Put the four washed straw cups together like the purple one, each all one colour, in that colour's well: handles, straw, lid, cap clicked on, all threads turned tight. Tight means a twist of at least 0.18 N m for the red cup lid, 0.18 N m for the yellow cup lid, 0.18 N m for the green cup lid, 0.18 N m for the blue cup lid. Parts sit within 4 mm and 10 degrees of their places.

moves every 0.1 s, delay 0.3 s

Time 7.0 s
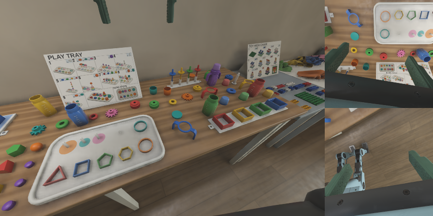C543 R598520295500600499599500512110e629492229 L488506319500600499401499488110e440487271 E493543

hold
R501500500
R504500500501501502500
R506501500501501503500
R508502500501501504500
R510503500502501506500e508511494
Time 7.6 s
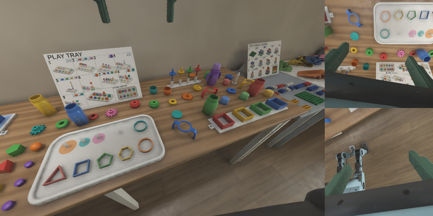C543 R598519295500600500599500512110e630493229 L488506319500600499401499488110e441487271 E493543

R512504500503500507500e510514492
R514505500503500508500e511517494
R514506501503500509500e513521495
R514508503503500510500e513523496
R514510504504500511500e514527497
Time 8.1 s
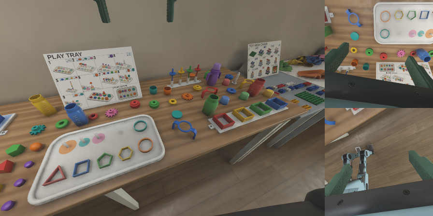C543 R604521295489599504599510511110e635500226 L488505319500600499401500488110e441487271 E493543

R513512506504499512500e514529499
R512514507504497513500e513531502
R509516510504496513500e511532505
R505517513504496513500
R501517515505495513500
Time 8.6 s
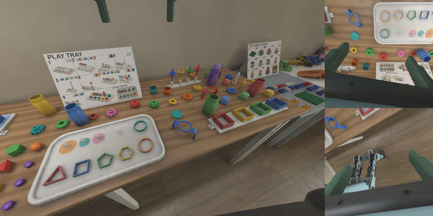C543 R611526297468594511594530513110e643515226 L488506319500600499401500488110e441487271 E493543

R497517518505493513500e506534517
R492517521505492512500e504534523
R486516524505491511500e500532528
R479513527505489511500e497529532
R473511528505488510500e494525535 Le498499500
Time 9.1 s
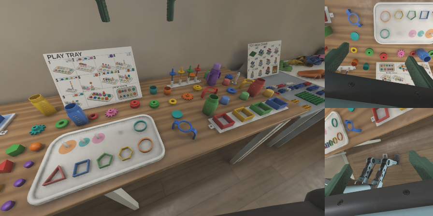C543 R613535305444582514582552526110e646534234 L488505319500600499401500488110e441486271 E493543

R468507529506487509500e491519537
R461505529506487507500e487515541
R454505530504487504500e482510545
R454508529500490500500e480503542
R461514526496494496500e481497535
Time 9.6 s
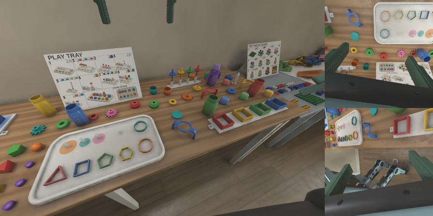C543 R599541320427568507562562548110e642546254 L488506319500600499401499488110e441487271 E493543

R469518523495497492500e481493532
R473517521495498489500e480492529
R474515519496499488500e480487527
R475513518497499486500e479484525
R478510516498500485500e479480523
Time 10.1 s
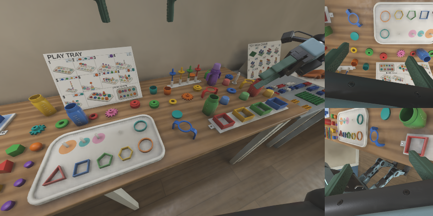C543 R578549335431572494558561554110e631545274 L488505319500600499401499488110e441486271 E493543

R481507515499500485500e479480520
R485505514500500485500e480480517
R488503513501501485500e479479514
R491501512502502485500e481478511
R493499512502502485500e482478508
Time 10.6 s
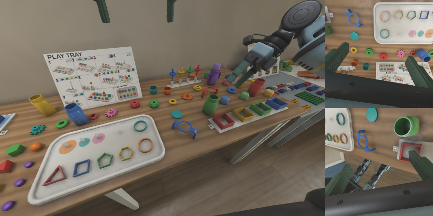C543 R566555344452587489572546552110e619535286 L488505319500600499401499488110e441487271 E493543

R496497511503502486500e483479507
R498495510503503487500e484479505
R500494509503503488500e486482503
R501494508503502489500e487483502
R501494506503502491500e489486502
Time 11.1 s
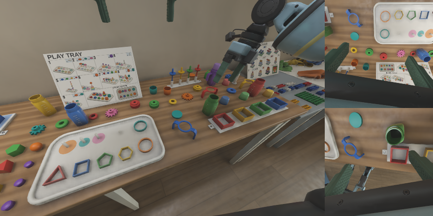C543 R562555350478597493583523550110e609523291 L488505319500600499401499488110e441487271 E493543

R502494506503502492500e491489501
R502495505503502493500e492490501
R502495503502502495500
R501497502501501497500
R501499501
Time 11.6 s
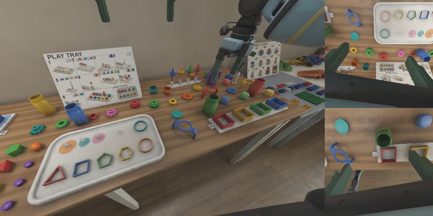C543 R563552354496600498588505547110e603515292 L488505319500600499401499488110e441487271 E493543

R501499501500500499500
hold
hold
R500501499500500500468 L498502500500500500468
R500508500 L487510503500499500500
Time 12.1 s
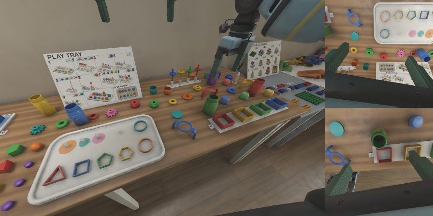C543 R563550355500600500589500546110e602514293 L488505319500600499401499488110e441487271 E493543

R499516500 L473520506501497500500
R499523501 L459531510501495499500
R499527501 L451537512500494499500
R499529500e508509499 L448539512500494500500e449516498
R500530500501500501500 L448539512500493500500e453516495
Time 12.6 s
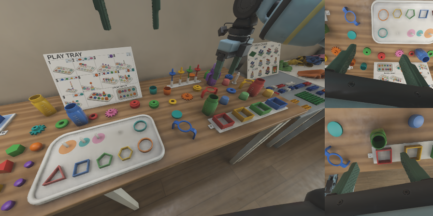C543 R563555355500600500589500546078e604517293 L480512321500600500401500485078e426489272 E493543

R501529500 L448539512500492500500e457519494
R500528500 L448540512500492500500e460522494
R500522500 L448539512500492500500e463522492
R500515500 L448539512500492500500e467522492
R500507500 L448539512500492500500e470523491
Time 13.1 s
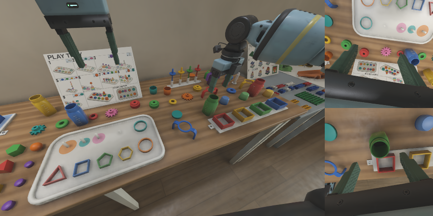C543 R563571355500600501589500546078e607523293 L451534327500600500404500472078e401500270 E493543

L449539512500492500500e474522491
L448541512500492500500
L449540512501493500500
L452538511500494501500
L457535510500495501500
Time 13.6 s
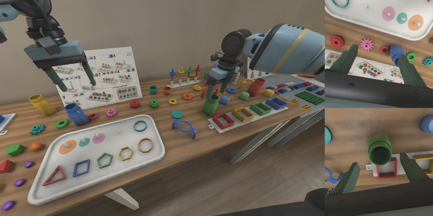C543 R563577355500600501589500546078e608525293 L423556333501600500409500458078e385512266 E493543

L468529508501496500500
L478522505
L490511502500499500500
L497503501
hold
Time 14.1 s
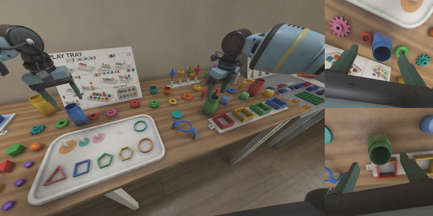C543 R563576355500600501589500546078e608525293 L400575338500600500414501449078e379522264 E493543

hold
hold
hold
R501506504499498499500 L498518503500505501500e501503502
R501513507499497499500 L496535506500509501500
R500523506 L496541505500507500500
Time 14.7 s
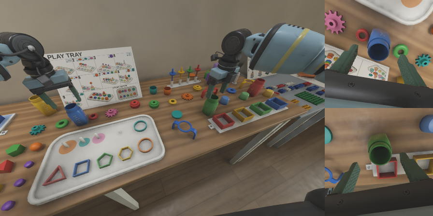C543 R563576355500600501589500546078e608525293 L399577339500600500414500449078e379523264 E493543

R500528502500499500500 L498536502
R500530500 L500526499
R501529500 L500516499
R501524500 L500509500
R500515500 L500504500500500500471
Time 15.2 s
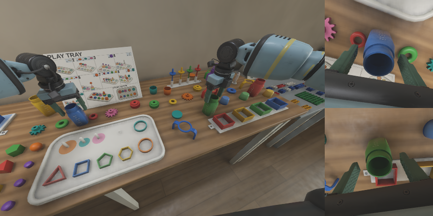C543 R563587357501600499587500549078e607531295 L397594340500600500410500457078e379530266 E493543

R500508500e500500500 L500501500
R500504500
hold
hold
R500500500500500500471
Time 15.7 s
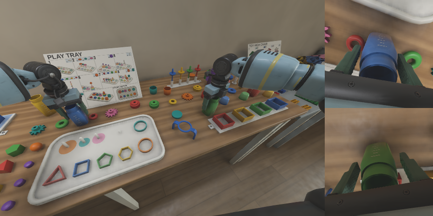C543 R563596357500600500587500548078e607533295 L397597340500600500410500457054e378531266 E493543

hold
hold
R500501500
hold
hold
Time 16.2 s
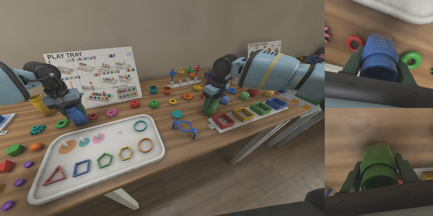C543 R563596357500600500587500549053e607533295 L397597340500600500410500457054e378531266 E493543

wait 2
R500494500 L500485500500499500500
R500487500 L503468500
R499479500 L514457497500498500500e504479498
R498475499 L527457494499496500500e508477501
R497473500 L542471491499495500500e510482504
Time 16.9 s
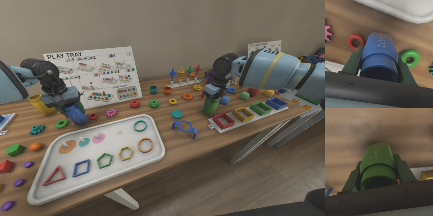C543 R563594357500600500587500549054e607532295 L398590340500600501410500456054e379528266 E493543

R496474501 L554489489499494500500e512488507
R494474501 L559497489500493500500e514490509
R493474500 L560499488500493499500e517491512
R494473500 L560499488500493499500
R494475500 L559500488499493499500
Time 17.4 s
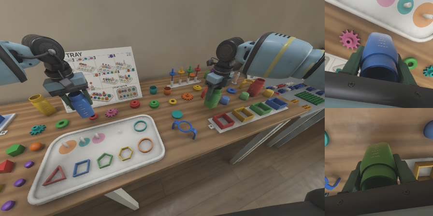C543 R561580357500600500587500549054e605526295 L421578336499600500415499447054e384519268 E493543

R494477500 L559501488499493499500
R495478500 L559500488500493500500e531491517
R496482500 L560500488500493500500e535489516
R497488500 L560499488500493499500
R498495500 L559500488500493499500
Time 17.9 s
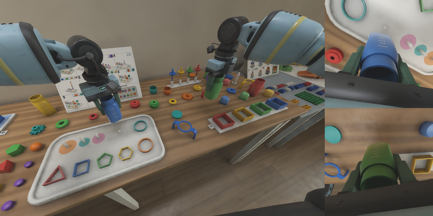C543 R558567358500600500587500549054e601521296 L454578329499600500423499436054e399515277 E493543

L559499489500493500500
L559500489500493500500e546494511
R501500500 L559500488500494499500e548495509
L555499488500495499500
L550499490500496499500
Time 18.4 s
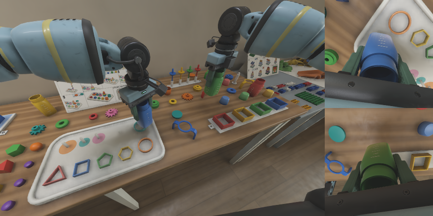C543 R557563358500600500587500549054e600520296 L487577323499600500432499426054e422512285 E493543

L539500492500497500500
L528500494500498500500
L514500497
hold
hold
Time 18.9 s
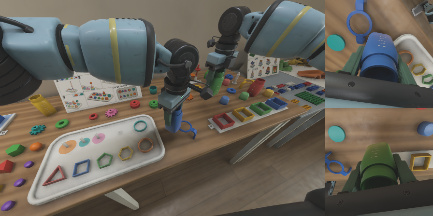C543 R557563358500600500587500549054e600520296 L512577318499600500438499422054e442512287 E493543

hold
hold
B502498498
B507494494
L501500501 B512490490
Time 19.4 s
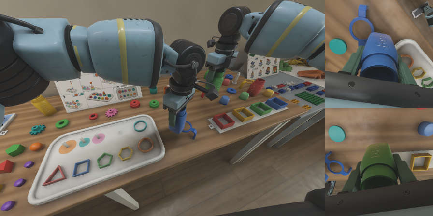C543 R557563358500600500587500549054e600520296 L513577318500600500438500422054e443512287 E493543

B516486486
B520482482
B524478478
B528475475
B531472472
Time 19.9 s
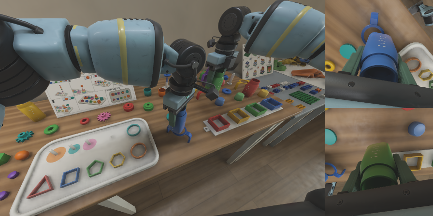C543 R557563358500600500587500549054e600520296 L513577318500600500438500422054e443512287 E493543

B534470469
B537467466
B539464464
B540463463
B542462462
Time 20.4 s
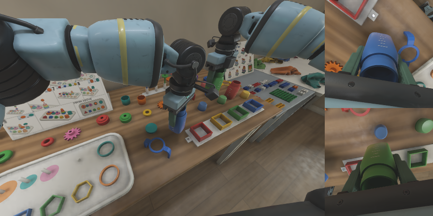C543 R557563358500600500587500549054e600520296 L513577318500600500438500422054e443512287 E493543

B543461461
B543460461
B542461461
B542462462
B541462462
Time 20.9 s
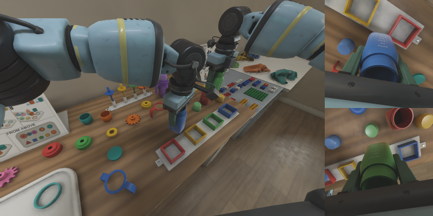C543 R557563358500600500587500549054e600520296 L513577318500600500438500422054e443512287 E493543

B539464464
B537466466
B535468468
B532471471
B529474474
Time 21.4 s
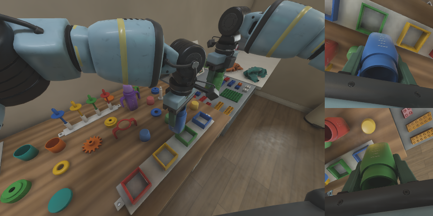C543 R557563358500600500587500549054e600520296 L513577318500600500438499422054e443512287 E493543

B526478477
B522481480
B517485485
B513489489
B508493492
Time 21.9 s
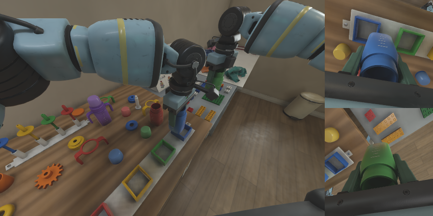C543 R557563358500600500587500549054e600520295 L513577318500600499438499422054e443512287 E493543

B503497496
hold
hold
hold
hold
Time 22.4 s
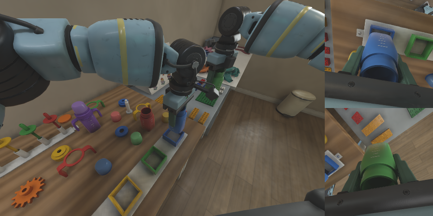C543 R557563358500600500587500549054e600520296 L513577318500600500438500422054e443512287 E493543

hold
hold
hold
L497508500
L495517501500499500500
L496520501
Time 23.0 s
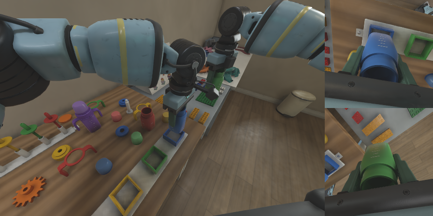C543 R557563358500600500587500549054e600520296 L513577318500600500438500422054e443512287 E493543

L498519500
L500518500
L500516500
L500516500
L500516500
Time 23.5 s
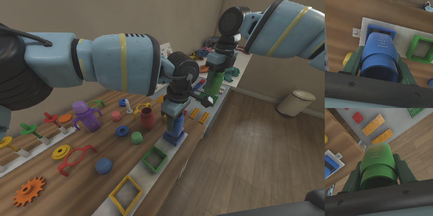C543 R557563358500600500587500549054e600520296 L511586318500600500439500421054e442517289 E493543

L500512500
L500507500
L500503500
L500501500
hold
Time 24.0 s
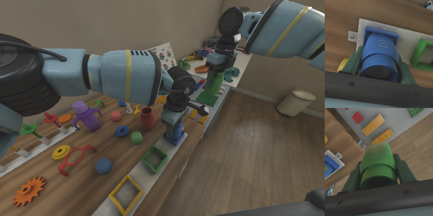C543 R557563358500600500587500549054e600520296 L511594318500600500438500421054e442521290 E493543

hold
L500500500500500500516
hold
hold
hold
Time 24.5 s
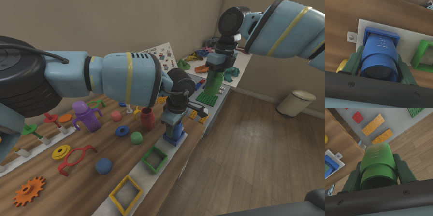C543 R557563358500600500587500549054e600520296 L511595318500600500438500421063e442521290 E493543

L500497500
L500483500
L499468500501499500500
L494456502500498500500e494477492
R498498498 L486453505500495500500e488475490
R490493491500499500500 L467468513500488500500e474482492
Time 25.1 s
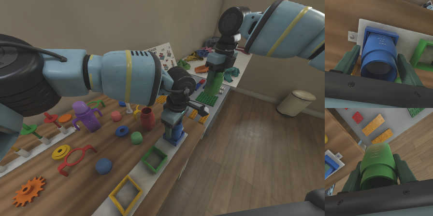C543 R557563358500600500587500549054e600520296 L511589318500600500439500421070e441517289 E493543

R480487481500497500500 L449487520500480500500e463491494
R468488469500496500500 L440496524500475499500e457496493
R460494460500495500500 L440499523500472499512e460500493
R456496456500494501500 L441499523500470500500e464499491
R456499456500493501500 L441499523500468500500e469500491
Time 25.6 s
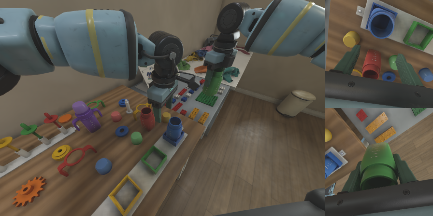C543 R551560352500600500586500551054e600517295 L494574325500600501459500409070e426509285 E493543

R455500455499492500500 L440499524500466500500e472501491
R455500456499492500500 L441500524499466500500e477502492
R454500455500492500500 L440501524500466500500
R455502456500492500500 L441503523500466500500
R456503456499492501500e469490505 L441504524500466500500
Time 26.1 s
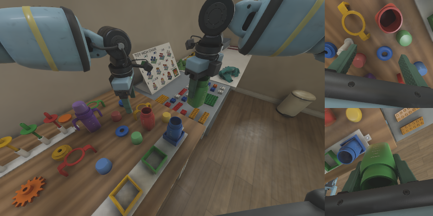C543 R527558328500600500578500562054e594512296 L461573338501600500518500402082e409509280 E493543

R456507457499492501500 L441506524500468500500
R459517460500493500500 L443510523500470500500
R463529464500493500500 L444515522500471500500
R473539473499494501500e473511508 L450522521500475500500
R483544483499495501500 L459527517500480501500
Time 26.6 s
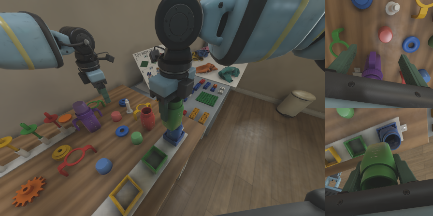C543 R502560304500600500568500573054e576509299 L428575351501600500573499432082e401515279 E493543

R492539492500496501500 L475528511500486501500
R497529497 L489524506501491500500
R500515499500499500500 L496514503501495500500
L499504501
L501500500
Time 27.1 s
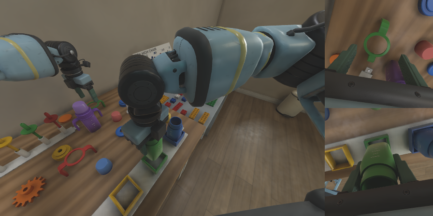C543 R492581293500600500561500579054e566517303 L407588359501600500594499465082e401526282 E493543

hold
R501501500 L501501499
R502504499500501500500 L502506498
R504509497 L502511496500500501500
R503513498500501500500 L502510497
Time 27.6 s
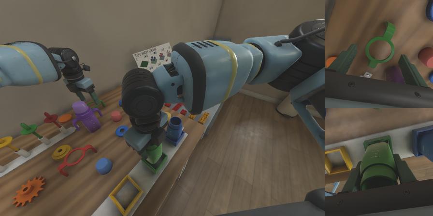C543 R492583293500600500561500579054e566517304 L406591359500600500595500468082e401527282 E493543

R501515500 L501506499
R500516500e498506502 L500508500
R500516500e497504501 L500511500
R500512500 L500509500e502502502
R500507500 L500504500
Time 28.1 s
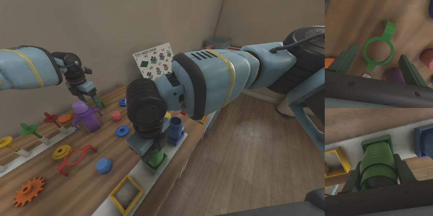C543 R493590292500600500562500578054e566521305 L407595358499600500595501468082e399528282 E493543

R500503500
L500501500
L500501500499500500476
hold
hold
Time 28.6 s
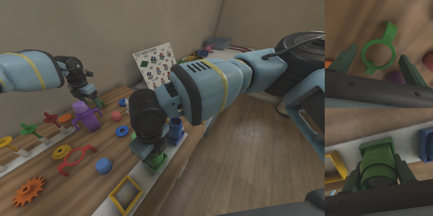C543 R493594292500600500562500578054e566522305 L407598358500600500595501468082e400529282 E493543

L500500500
hold
hold
R500500500
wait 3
R500500500500500500516
hold
hold
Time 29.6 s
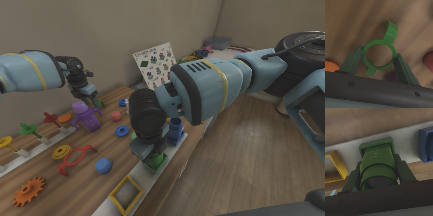C543 R493594292500600500562500578054e566522305 L407598358500600500595500468060e400529283 E493543

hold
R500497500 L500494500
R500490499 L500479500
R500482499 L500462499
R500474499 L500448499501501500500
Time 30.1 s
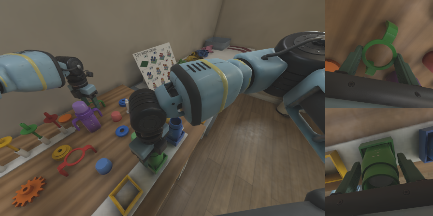C543 R493593292500600500562500578070e566521305 L407597358499600499595500468060e400529283 E493543

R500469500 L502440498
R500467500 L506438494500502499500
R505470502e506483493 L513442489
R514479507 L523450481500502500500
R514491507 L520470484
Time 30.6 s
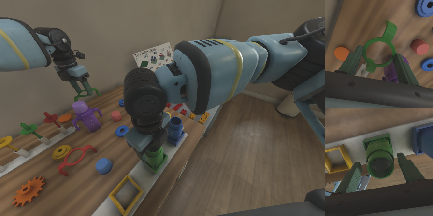C543 R493579292500600500562500578070e568515303 L408569357500600501594500466058e402516280 E493543

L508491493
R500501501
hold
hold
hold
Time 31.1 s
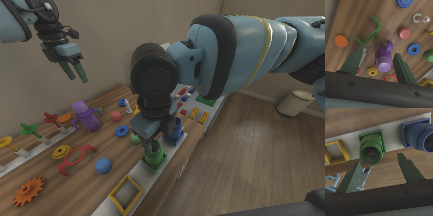C543 R497573294500600500562500579070e573512301 L415555351500600501594500465058e401508275 E493543

L500507502500512500503
L499515505500526500500
L498519507500537501500
L499520507500544501500
L500520507500548501500
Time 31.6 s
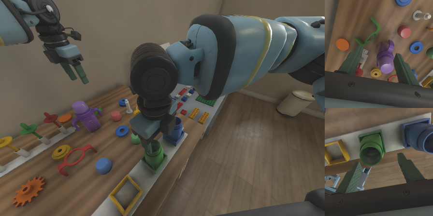C543 R497573294500600500562500579070e573512301 L415558352501600500585500448061e401510277 E493543

L499519507500549501500
L499518506500549501500
L500517506500548501500e503509504
L500518506501549500500
L499518506501548500500
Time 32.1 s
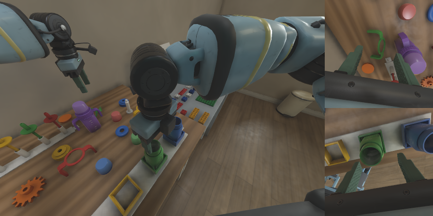C543 R497573294500600500562500579070e573512301 L414569356500600500514500401061e401518280 E493543

L498519506500545501500
L500518506500541501500
L500517504500532500500
L500513503500523500500
L499507501500512500500
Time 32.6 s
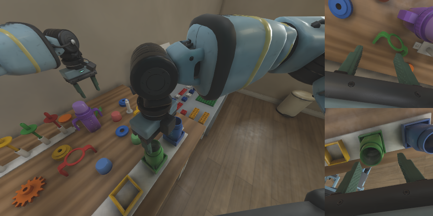C543 R497573294500600500562500579070e573512301 L414579359500600500433500426061e403525283 E493543

L500502500500504500500
hold
hold
L499506501508500506463
L499512502515500511500
